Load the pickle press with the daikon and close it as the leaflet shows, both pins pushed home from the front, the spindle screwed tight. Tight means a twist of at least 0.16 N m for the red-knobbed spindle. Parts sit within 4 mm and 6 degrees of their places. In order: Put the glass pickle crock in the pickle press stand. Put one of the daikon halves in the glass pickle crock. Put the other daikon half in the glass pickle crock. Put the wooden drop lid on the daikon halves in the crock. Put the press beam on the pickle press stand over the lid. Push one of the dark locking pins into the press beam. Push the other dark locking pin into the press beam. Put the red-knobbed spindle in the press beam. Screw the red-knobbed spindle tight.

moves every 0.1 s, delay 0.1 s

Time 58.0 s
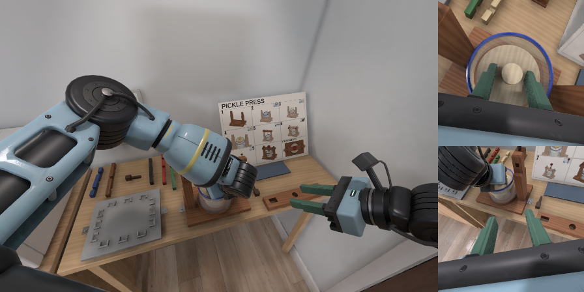C539 R547592317441559555569502572044e637567236 L495626348469580551586500552044e450537318

R512517516487521497500 L500463494500506499500
R515521519485526497519 L496457497501513498500e475466495
R516522519485529497500 L491449502503522498500e459458491
R517522519487531497500 L484444505504528498500e443458486
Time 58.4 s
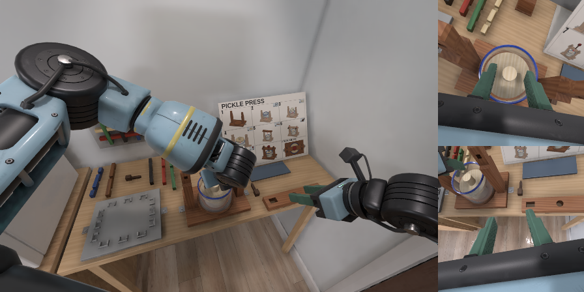C539 R553601325467575557592511538061e632571246 L494605346482579558594497533044e438521316

R517522519489532496500 L477445506506531498500
R516521519491531496500 L470450508508531498500
R516520518493531496500e478508527 L462460510509529499500
R516519517495531496500e478507526 L455472510510528500500
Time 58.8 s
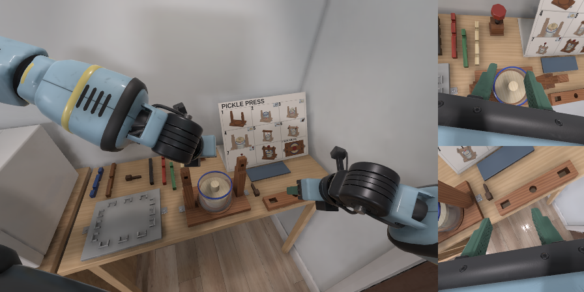C539 R560610332494584554600509496063e625575255 L484585349511573567599493492044e413511308

R517519518497531495500e475508525 L451484510512527500500
R516519517498531494500 L452493509513524500500
R516519517500532494500e473503524 L461497507511519500500
R516521516502532494500e475493526 L473500505507513500500e465532469
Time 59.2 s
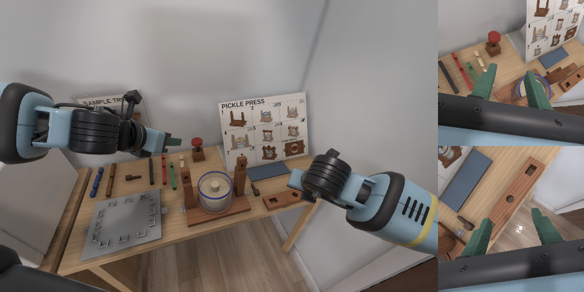C539 R567619339526586545587500451063e615578266 L464579352538561570589498454044e378520289

R517519517504532492500e474485528 L487500503504506500500
R517519517506532491500e471485528
R516518517508530491500e468486526
R514517515508527491500e466489523
